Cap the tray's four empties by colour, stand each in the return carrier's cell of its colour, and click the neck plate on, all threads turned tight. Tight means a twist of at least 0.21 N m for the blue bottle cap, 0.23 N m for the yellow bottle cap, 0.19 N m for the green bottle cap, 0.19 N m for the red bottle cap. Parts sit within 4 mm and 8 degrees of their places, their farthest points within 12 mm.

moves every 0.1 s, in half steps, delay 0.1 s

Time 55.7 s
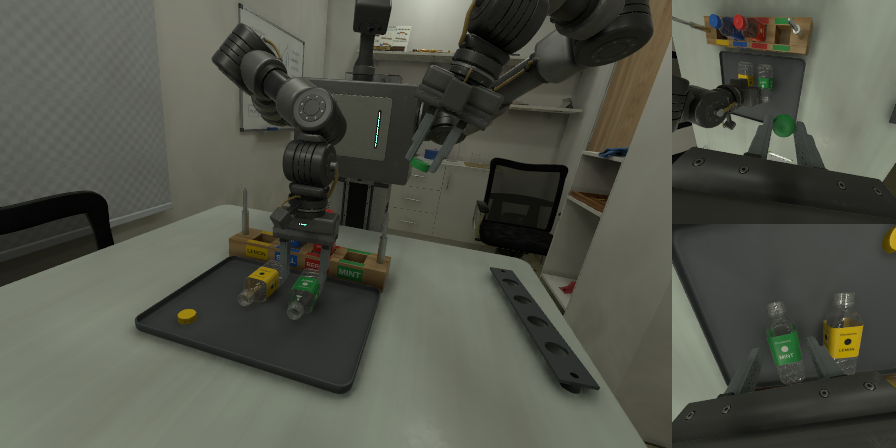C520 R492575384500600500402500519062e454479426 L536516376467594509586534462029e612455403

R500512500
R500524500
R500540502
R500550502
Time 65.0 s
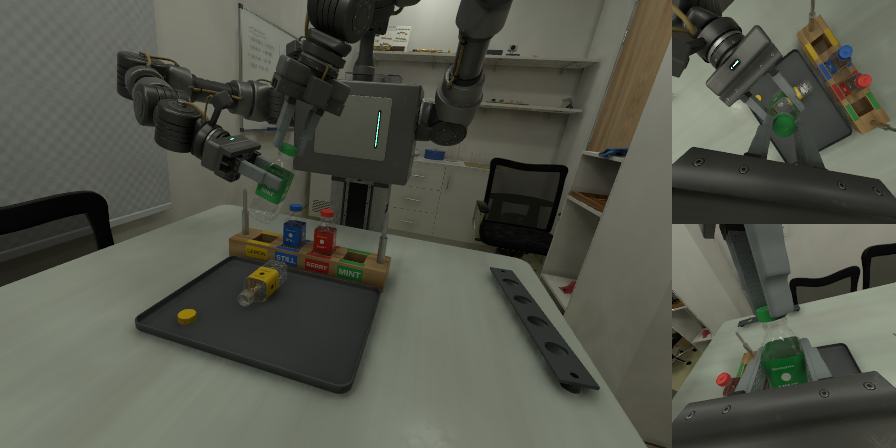C520 R482530388592534481479504402045e384490456 L482516387467594510588526541029e563434413

L502500500490530502500
L502500500490530502500
L502500502492524502500
L500500502494518502500
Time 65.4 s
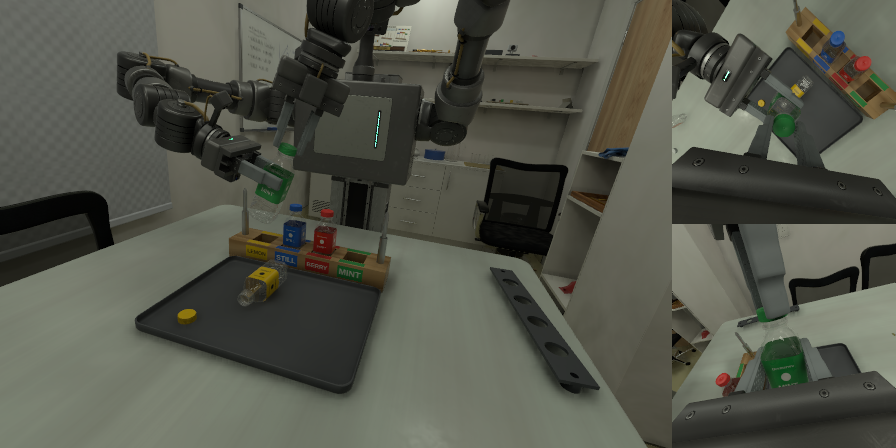C520 R482530388592534481478504402045e384490456 L482516387467594510593530522029e562434414

L500500500496512500500
L500500500496512500500
L500500500496512500500
L502500502496512502500
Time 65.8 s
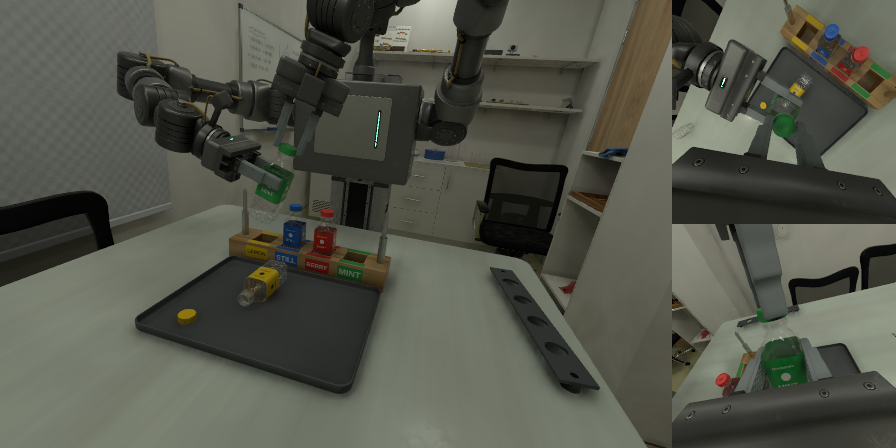C520 R482530388592534480478504403045e384490456 L482516387467594510594531512029e562433414

L502500502496512502500
R500500500500500500497 L500500500500500500500
hold
hold
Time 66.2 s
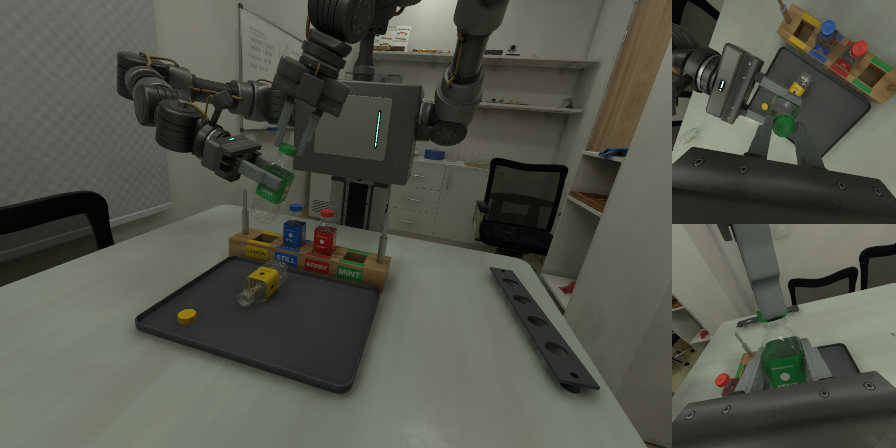C520 R482530388592534480477503403046e384490457 L482516387467594510594532508029e562433414

hold
hold
R502500500500500500525
hold
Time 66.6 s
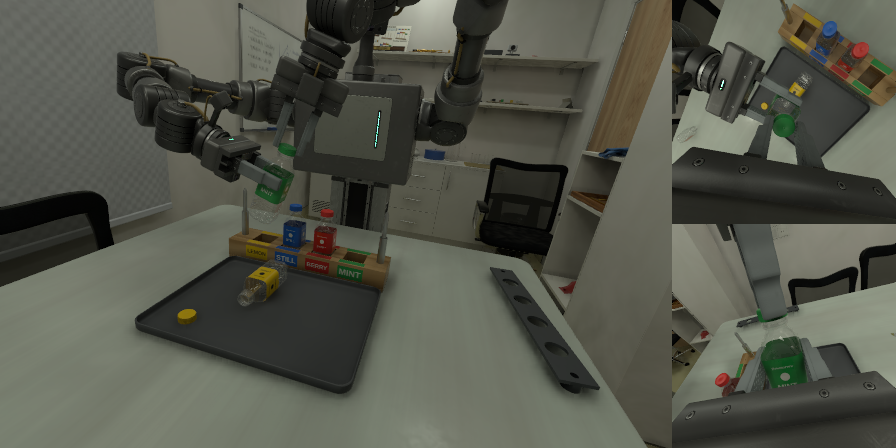C520 R482530388592534480478503403045e384490456 L482516387467594510594532509029e562433414

hold
hold
R500498502
R492496504 L510502502
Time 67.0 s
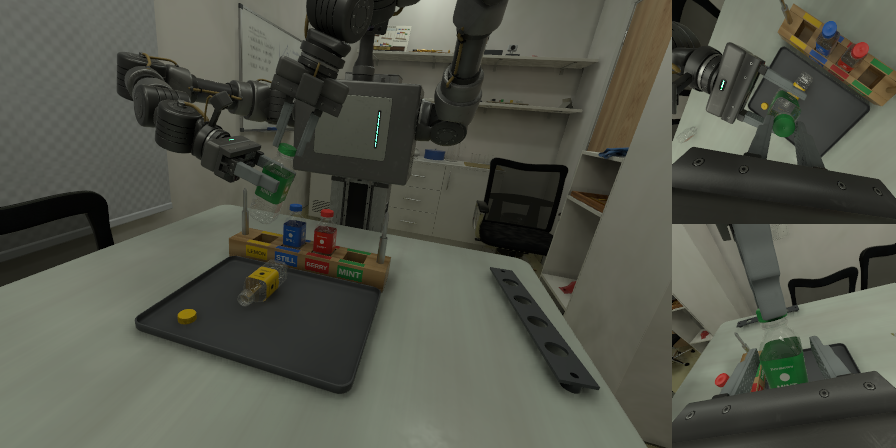C520 R482530388592534480478503403070e384490456 L482516387467594510594532509029e562433414

R478492506 L524504502500498500500
R456486508500500502500 L542510506502494498500
R436480512500500504480 L554516510504488496500e546502488
R424490508498502514500 L554522514508472490500e542508486
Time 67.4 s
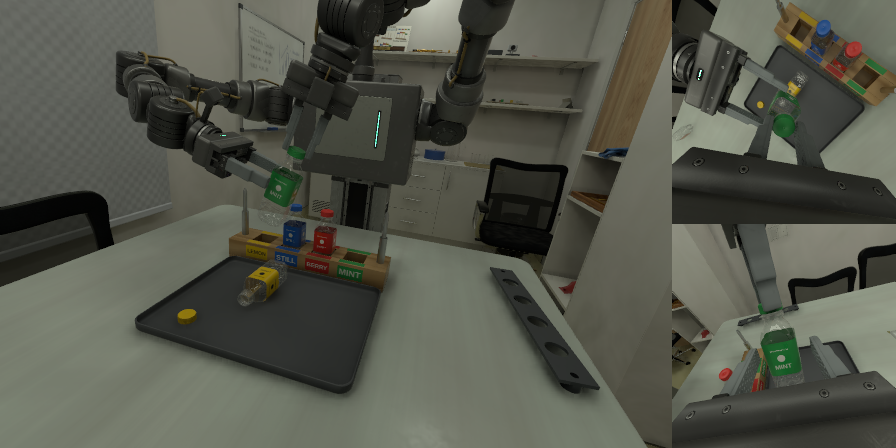C520 R476529389592535480478503403070e382489459 L487518388468594510594531512029e565432414

R426512498498504526500 L544526518512456484500e530518480
R440546480498504546500 L542532524514438478500e516516482
R452580464500502564500 L544536530514426476500e508512488
R456606454501498580500 L552542532514412474500e504506494
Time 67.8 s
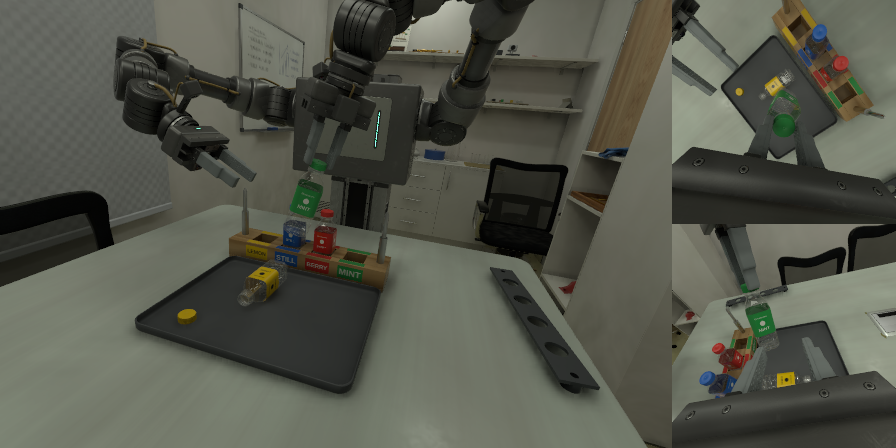C520 R463533387582553478475497403050e380482464 L496523392475597508588519544029e572435411

R452616450505494590500 L556546534512404472500
R448612450509490590500e637448401 L556544536508402472500
R448608452513486584500e645488397 L554544536504404474500
R454600458518486570500e635534405 L546538532500414478500
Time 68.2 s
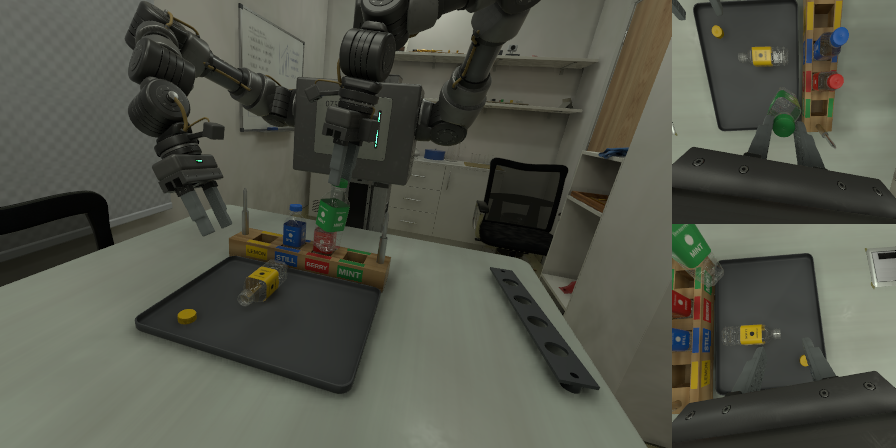C520 R453555378542590484485489402050e399468448 L507532399489599504546502589029e572436409

R462594462518488556500e625562417 L540534530498424482500
R470584468516490544500e606574435 L536528540498444488500
R476572474512492532500e592570451 L534522558498464492500
R484552484508496522500e572554466 L530514572
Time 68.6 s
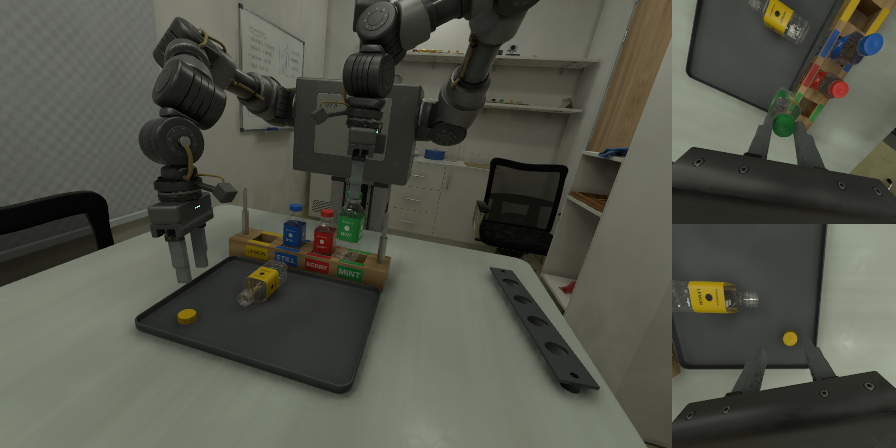C520 R446572371509600496495497400050e423478432 L515538406499600500502500600029e571437409

R490534490506498514500e548538480 L528510578500494498500
R494516494502498508500e530528488 L520506566
R498510496 L514506548
L508504526
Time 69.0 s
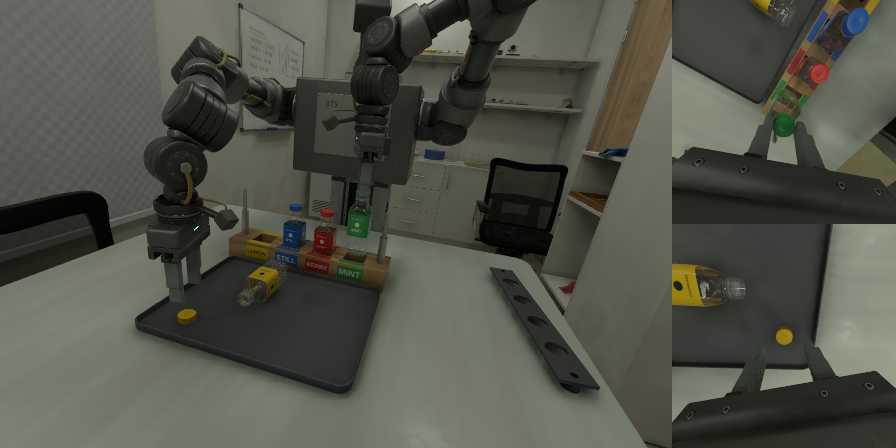C520 R444577369500600500497500400050e433486428 L520540420500600500497500600029e571436410

L504504512
L502500506
hold
hold
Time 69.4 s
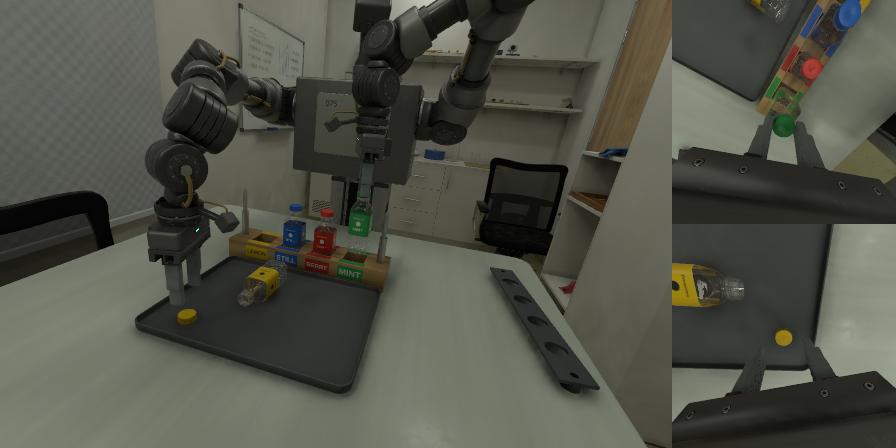C520 R444578368500600500497500400050e433487427 L520541422500600500497500600029e571435410

hold
R500512500 L498508500
R498524502 L498518502498498502500
R498544502 L498534502
R498554502 L498544502
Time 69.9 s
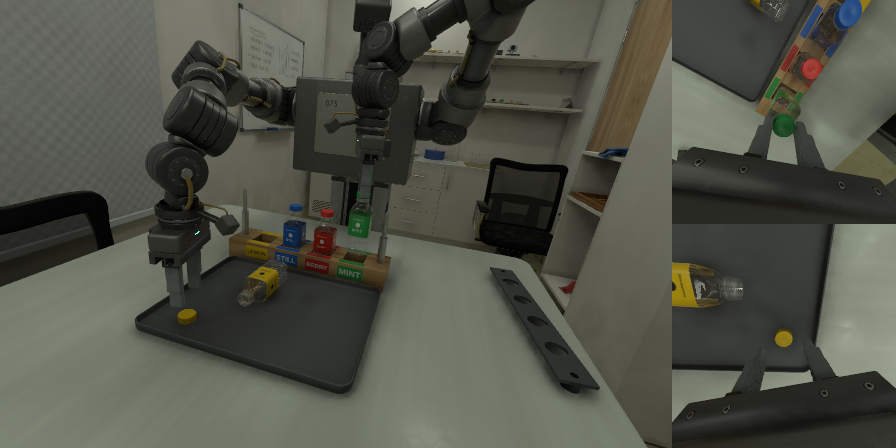C520 R444580368500600500497500400050e433488427 L520542422500600500497500600029e570436409

R500552500 L500550500
R500538500 L500548500e476530484
R500520500 L500540500
R500506502500500502460 L500530502500500500521
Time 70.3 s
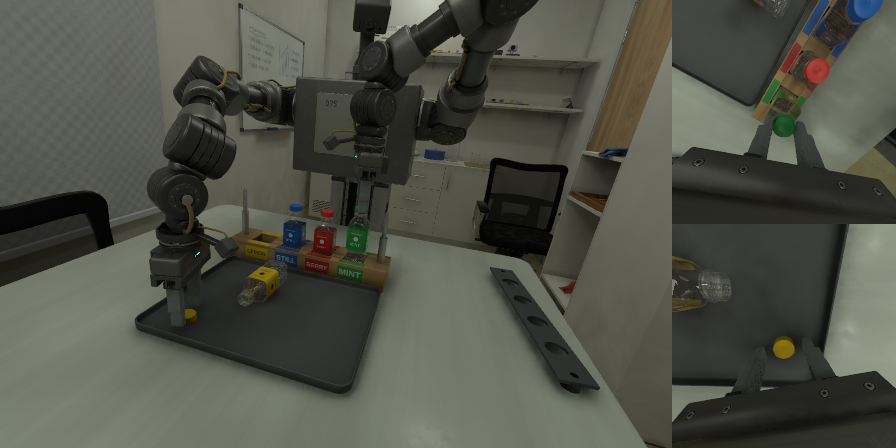C520 R443589368500600500497500400050e434495426 L520551422499600500496500600029e566442405

R500498500500500502460 L500516502
R500498500500500500460
R500500500500500500467
R500498500 L500498500
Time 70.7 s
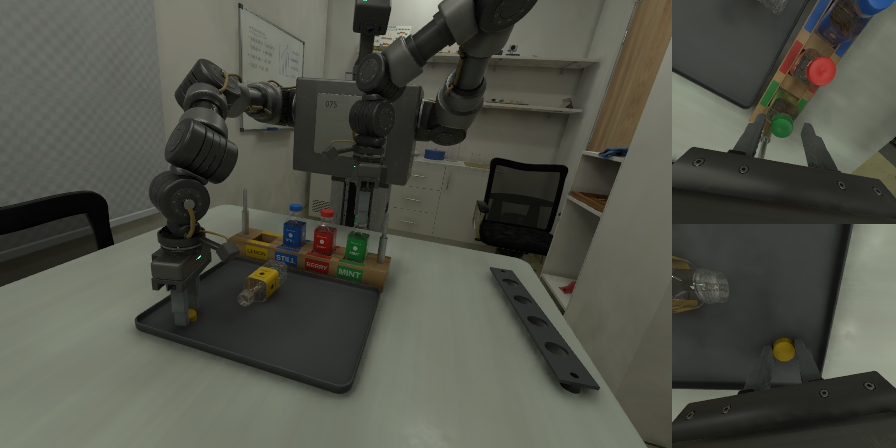C520 R443590369500600500497500400030e435496426 L520555422499600500496500600050e563445404

R500486500 L500486500
R500470500 L500470500
R500438500 L498442500
R500410502 L494426498500496500512
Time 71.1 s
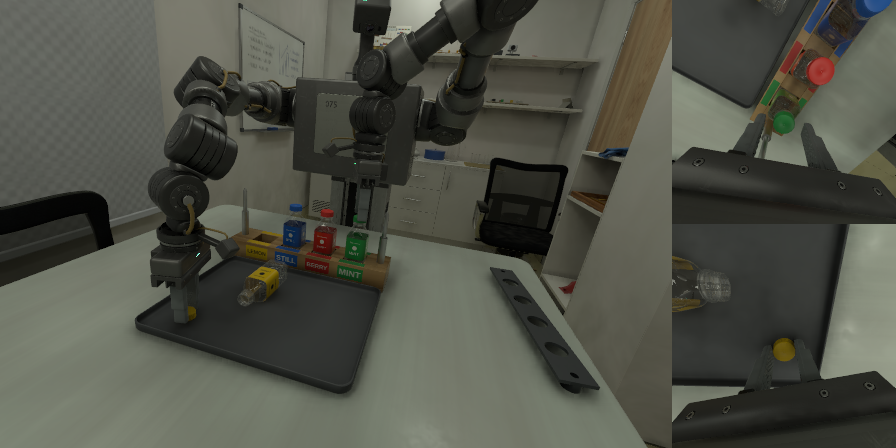C520 R443588368499600500497500400030e434494427 L520553422499600500496500600050e565443405

R498382506500500498500 L476442486500482500500
R496372514500498496500 L456478474500464500500e476490512
R490370526498494494500 L428518456500444500500
R482376542496490490500 L410542443500432500500
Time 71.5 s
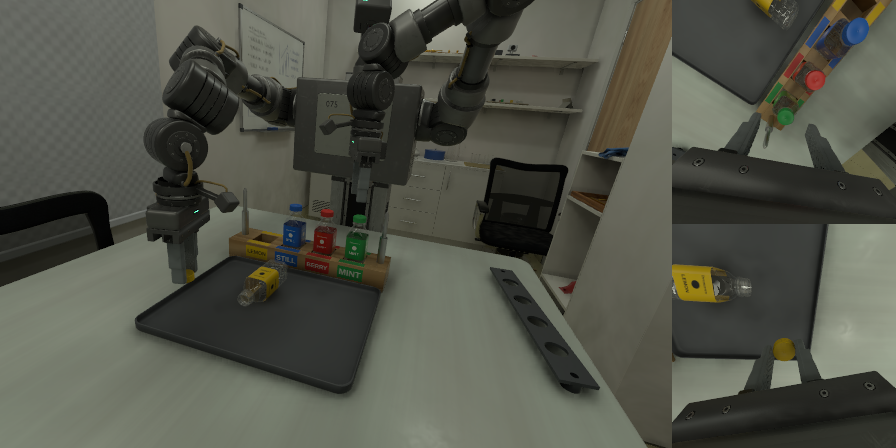C520 R443567370500600499498499400030e431479429 L516542420499600500485500599062e567437409

R474386562494484486500 L398556439500424500500
R469394580494480482500 L396562437500420500500
R467402592492478480500 L396564437500420500500
R465408594492478478500 L398566439498426500500
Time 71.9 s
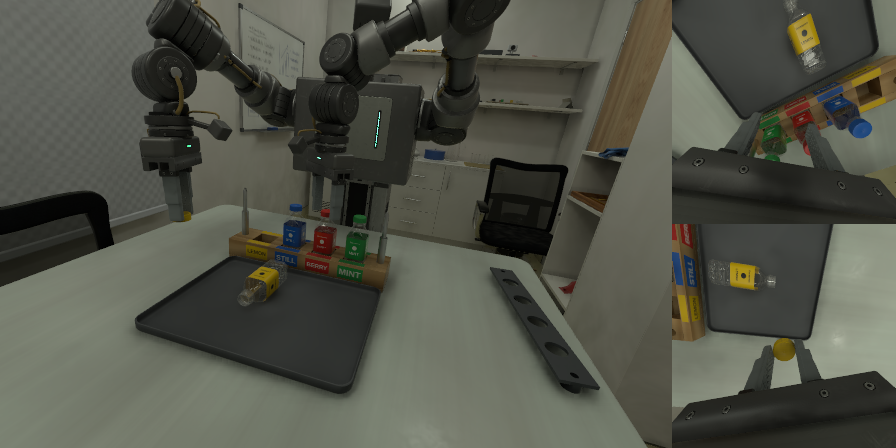C520 R439545380508600495507495400030e414461442 L498552408500600500440500580062e551449405

R465410596490476478500 L402572441498436500500
R465414594492476478500 L412576445498448502500
R469424584492480482500 L426572456498460502500
R476438568494484484500 L444560464498472502500e446576506
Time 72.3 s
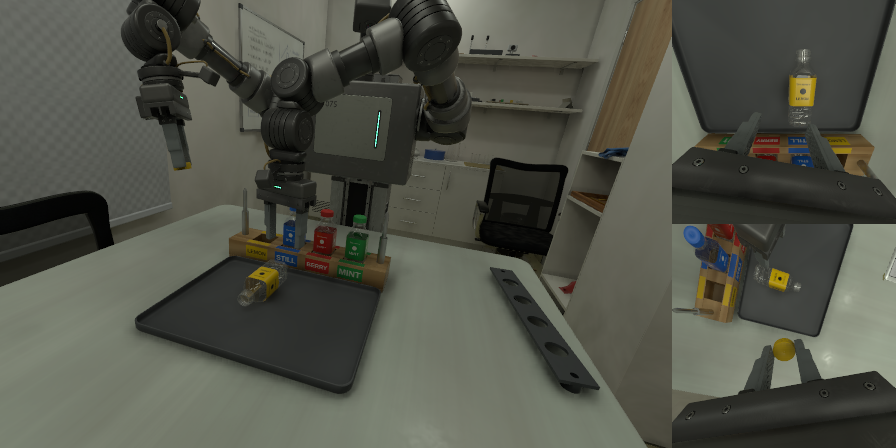C520 R432527398523597491521486403030e393453463 L479565397500600501412500547062e534465404

R486456548496488490500 L462544476498482502500e462558506
R490472530498492494500 L476528484498490502500e476540504
R496486516 L488516492498494500500e488524502
R498492508500498498500 L494508496e494516500
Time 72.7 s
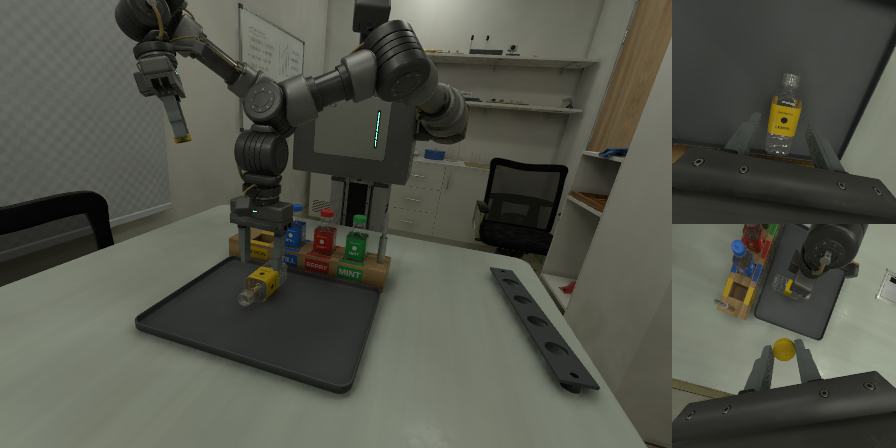C520 R428517409531594490528481406030e385451476 L470574392500600500406500533062e525477405

hold
hold
L500500500
hold
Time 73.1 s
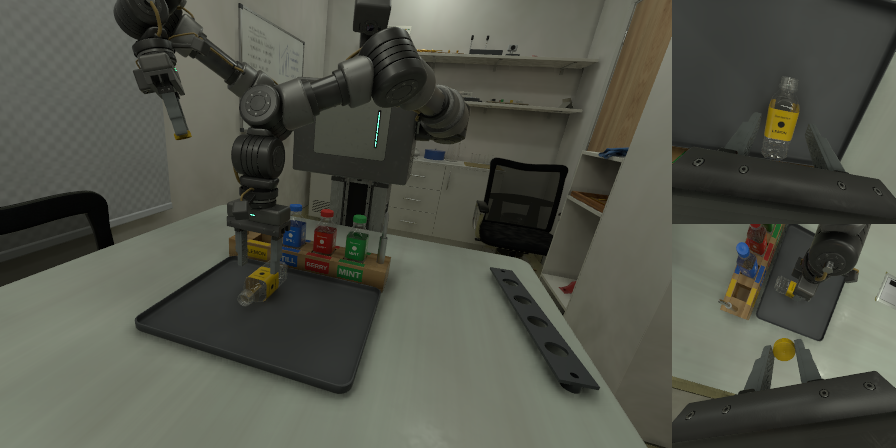C520 R428516410532594490528480406030e384451477 L470575391500600500405500532062e525479406

hold
L500508500
L500518500
L502532498500498500500
L502544498e500540492
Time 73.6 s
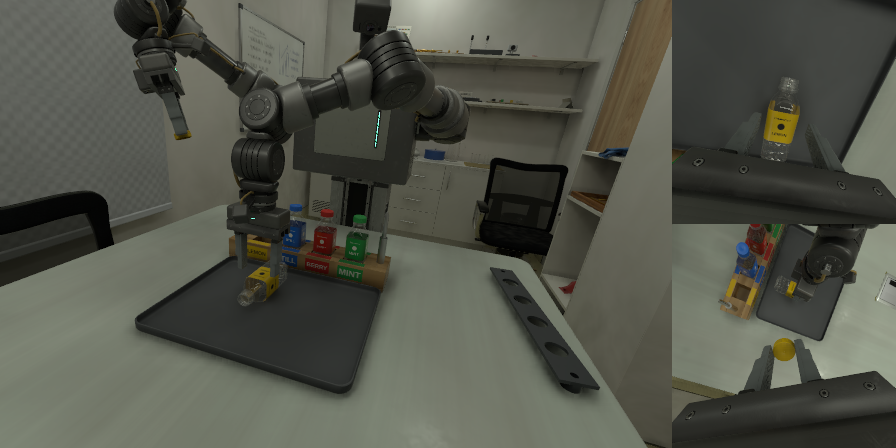C520 R428516410532594490528480406030e384451477 L469578391500600500405500532062e524480405

L502552498500496502500e498552492
L502552498e498552494
L502542498
L502528498500500500480
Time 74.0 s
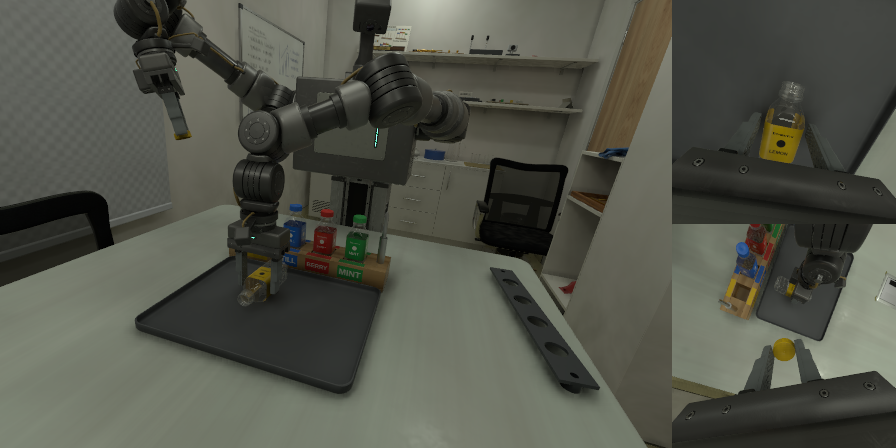C520 R428516410532594490528480406030e384451477 L470587391500600500405500530062e524489404

L500514500
hold
hold
hold
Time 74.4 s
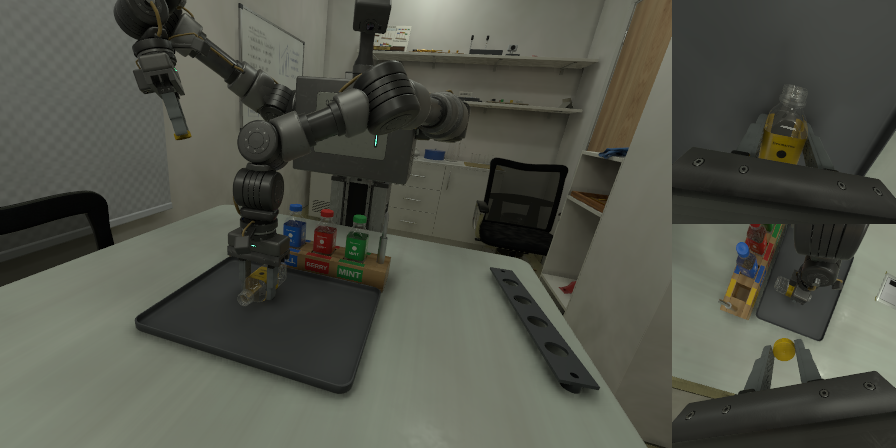C520 R428516410532594490528480406030e384450477 L470590390500600500405500530045e523492404

hold
L500498500
L500488500
L500472500
L502442500
L502418500500500502500
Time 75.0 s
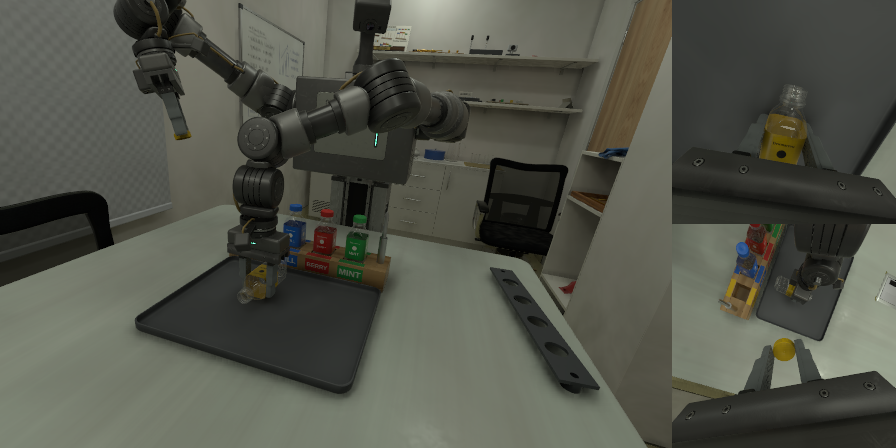C520 R428516410532594490528480406030e384450477 L470588390500600500405500530044e524490404

L502408498496510508500
L506414496492520518500
L512424490484538532500
R504500498 L516436488478550544500
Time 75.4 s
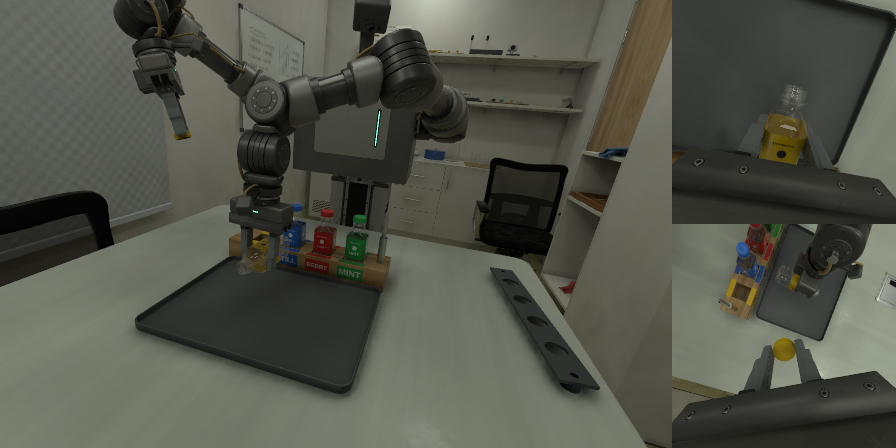C520 R428516410532594490528480406030e384450477 L470572390494600497407496536044e531478402

R512498496500498500500 L518440490476556550500
R522496490498494500500 L516438492474560554500e648478461
R542494482496488502500 L516436494474560554500e648496469
R562492474494482502500 L518436496474560554500
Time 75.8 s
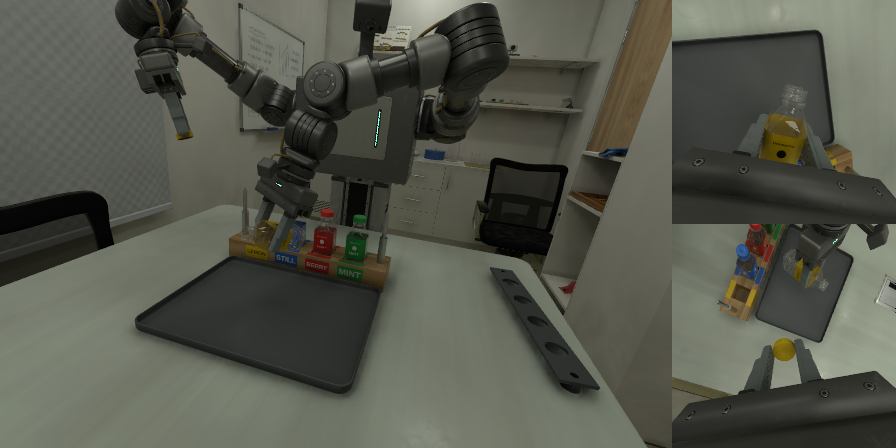C520 R430516409533594490530480407030e385450476 L473559388461591489430478568044e556471393

R586490465492476502500 L518434494474560554500
R604488457490472502500 L522436494474560554500
R616486453488468504500 L522438496474560552500
R620484453488466504500 L522436500474558552500
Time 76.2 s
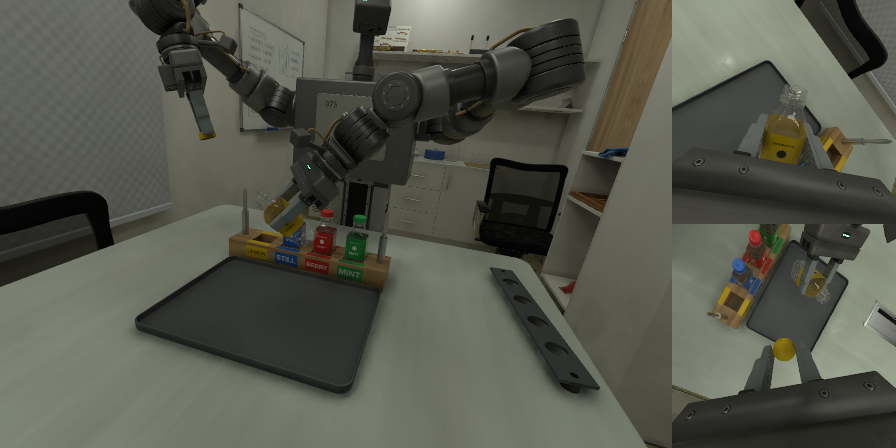C520 R445514403532594490544476413030e394448467 L476546387429570497472476593044e585476389

R618486453488466502500 L520442502476554548500
R612486455488468502500 L520450502480546542500
R596488461488472502500 L514460500484538534500
R576490468490478502500 L510468502488530526500
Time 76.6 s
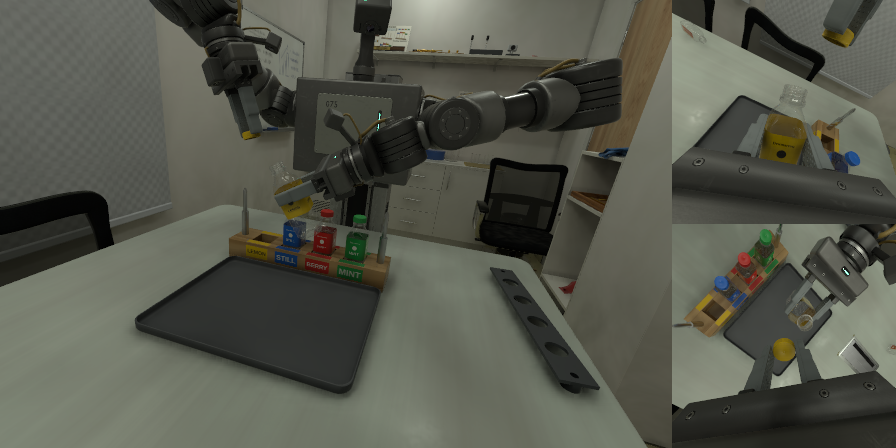C520 R468512393532594491562471427030e411445455 L481535387412546516513490599044e601486389

R552494480494486500500 L508478502492520516500e510504502
R532496488496492500500 L504488502496512510500
R516498494498496500500 L502494502498506506500
R506498496
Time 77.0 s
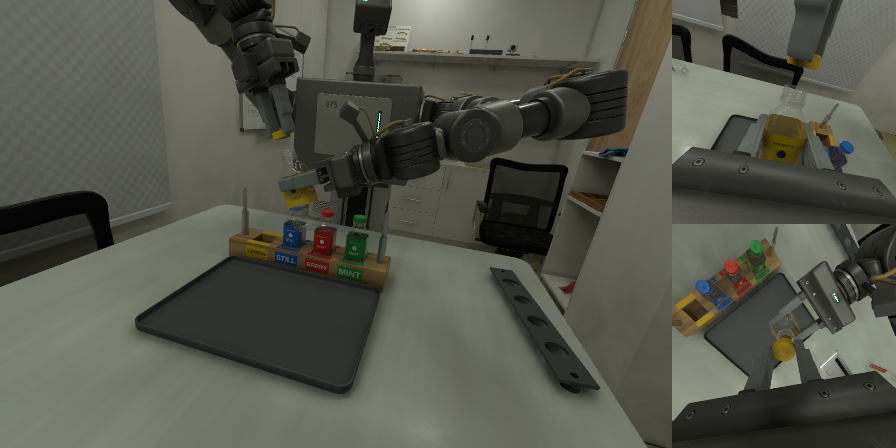C520 R480510389533594490570469436030e421444450 L483530387410535527528499596044e604488390

L500498500
hold
hold
hold
hold
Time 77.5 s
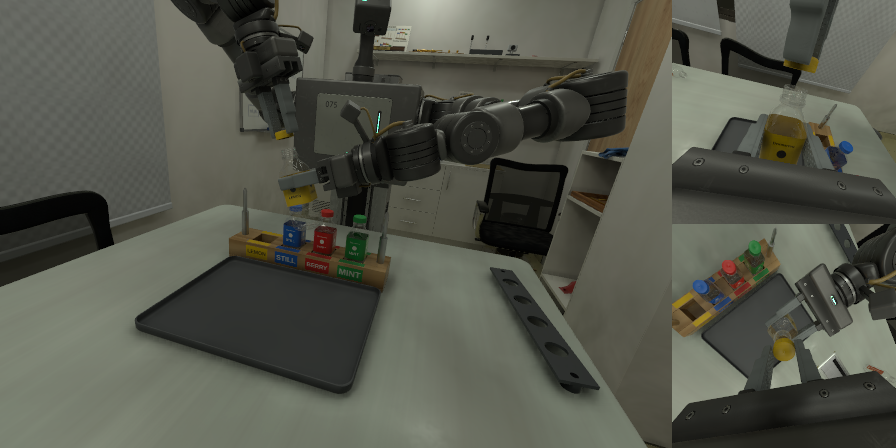C520 R481510388533594490571469437030e422444449 L483530387410534528529500596044e604488390

hold
R500504502
R500508504
R502510504
R502510502
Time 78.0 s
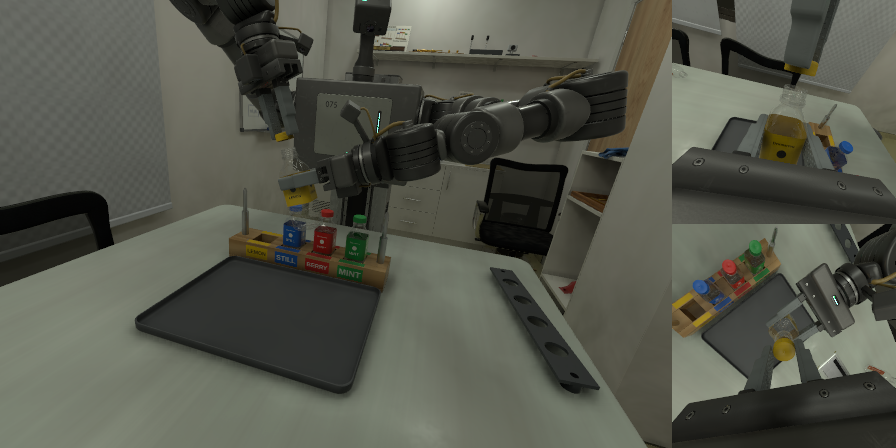C520 R481511388533594490571469437030e422444449 L483530387410534528529500596044e604488390

R504512500
R504512500
R504512500
R504510498
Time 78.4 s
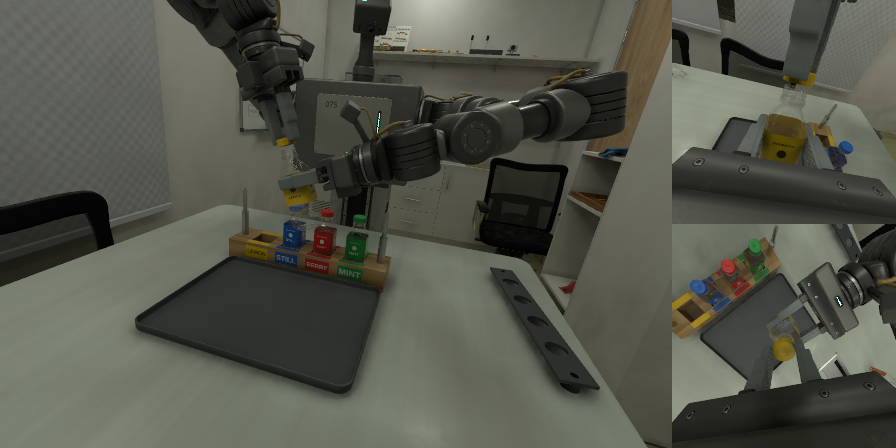C520 R482513388533594490571469437030e421445448 L483530387410534528529500596044e604488390

R504512498
R504512498
R504512500
R504510500
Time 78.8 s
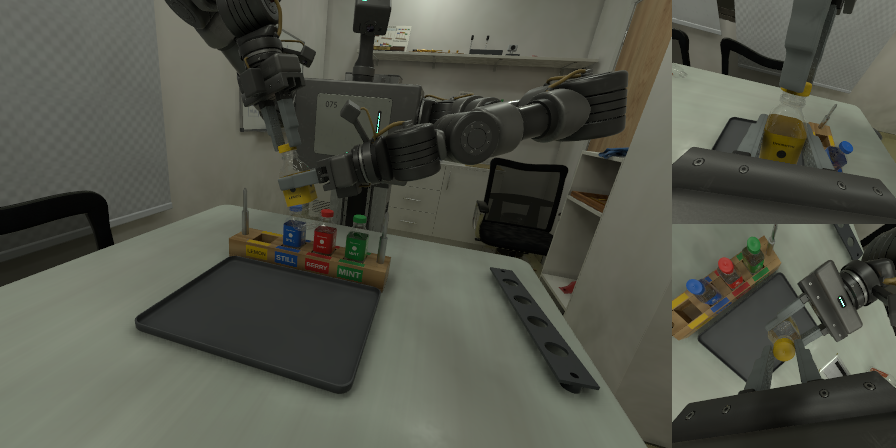C520 R482516388533594490571469437030e421446447 L483530387410534528529500596045e604488390

R500500500 L500500500
hold
hold
R500500502
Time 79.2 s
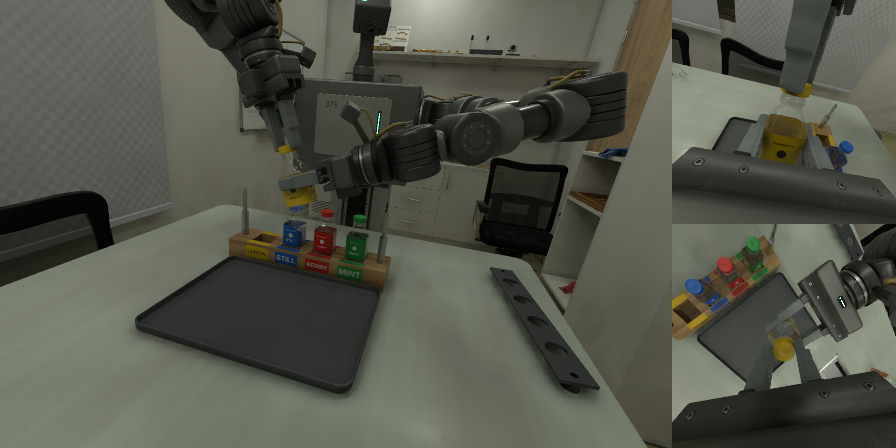C520 R482516388533594490571468437030e421447447 L483530387410534528529500596045e604489390

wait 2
R500500502502502500500
R500500502508518498500 L500498500500498500500
R500500500516542494500
R500500500524572492500 L500500498498494500500
R500502500532592490500 L500500498496492500500
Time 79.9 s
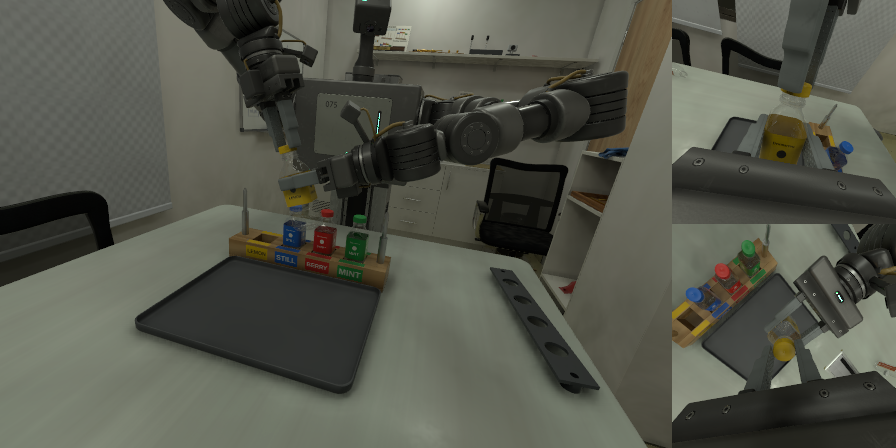C520 R482516388533594490562471427030e421448447 L483530387410534527529500596045e604489390

R502500500536604488500 L500500498496488502500
R502500500538608488500 L500498498496486502500
R500500500538608488500 L500498498494484502500
R500500500538608488500 L500500498494482502500
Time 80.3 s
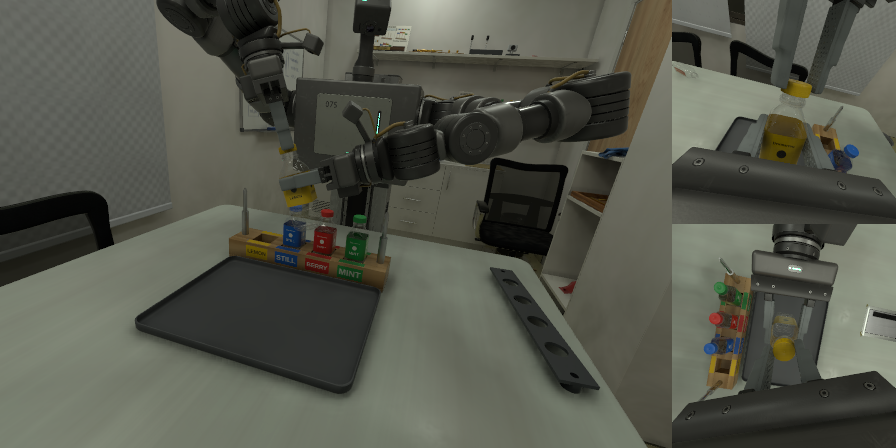C520 R482516388533594490501489401030e420452444 L483530387408534520522502598045e606489390

R500502500536608488500e498508496 L500500498494482502500
R500502500536608488500 L500500496494480502500
R500500500536608488500e500494504 L500498496492480504500
R500500500538610488500 L500498496492478504500
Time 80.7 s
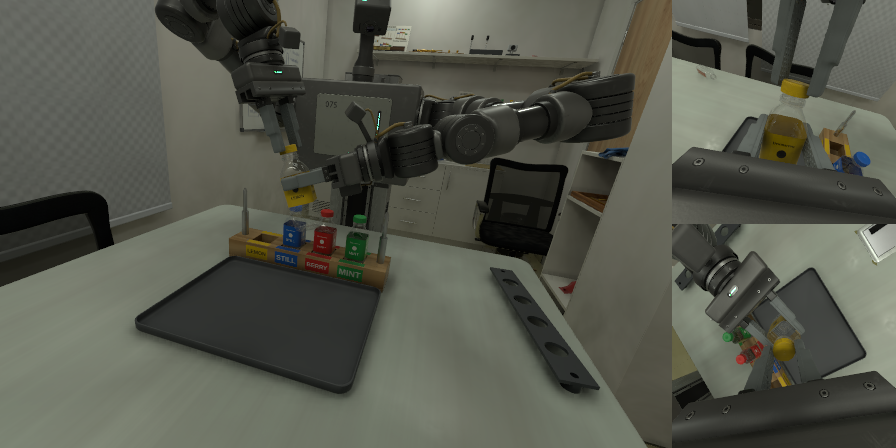C520 R482516388533594490435514425030e419455443 L483530387406534507510507599045e608489391

R500500500538608488500e502494502 L500498496494478502500
R500500500538608488500 L500498498494476502500
R500500500536606490500e500496502 L500498498492478502500
R500502502536608490500e500500500 L500500498492478504500
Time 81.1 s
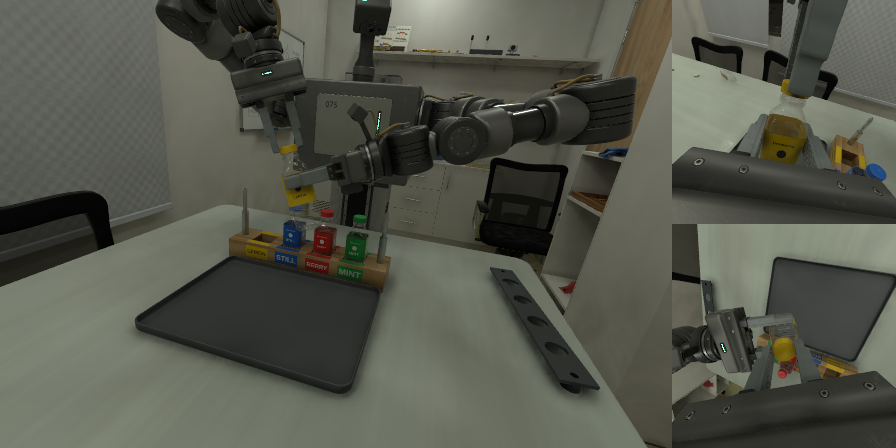C520 R482516387533594490406532493030e420454443 L483530386406532491495512599045e609490391

R500502500536608490500e500496504 L500500498494478504500
R500502500538610488500e500502500 L500500498494478502500
R500500500536608488500e500498502 L500498496494482502500
R500500500536610488500e498502500 L500498498494482502500
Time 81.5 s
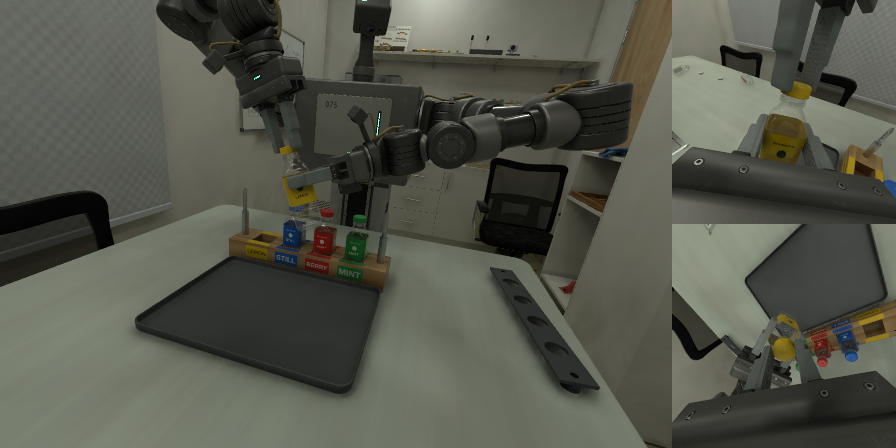C520 R482516388532594490430531564030e420454443 L483530385408529475479517596045e608492390

R500502500536608488500e498500500 L500500498494484502500
R500502500538608488500e500502498 L500500498494486500500
R500502500538608488500e498500500 L500500500496488500500
R500500500538610488500e498504500 L500500500496490500500
